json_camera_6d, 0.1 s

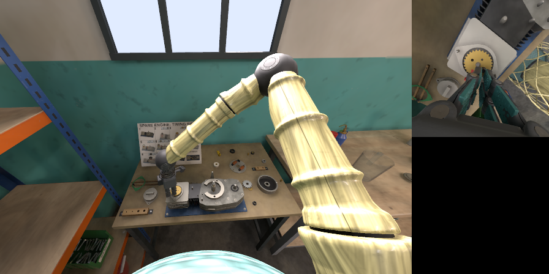R -179 279 698, -7 81 59, 37 57 -73, 7. Camera 1576, 0 -79 -61
{"arm": {"position": [-0.179, 0.279, 0.698], "rotation": [0.926, -0.170, 0.338, 0.373, 0.567, -0.734], "gripper": 0.007}}

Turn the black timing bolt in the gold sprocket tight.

{"arm": {"position": [-0.179, 0.274, 0.706], "rotation": [0.996, 0.090, 0.002, -0.054, 0.611, -0.790], "gripper": 0.000}}
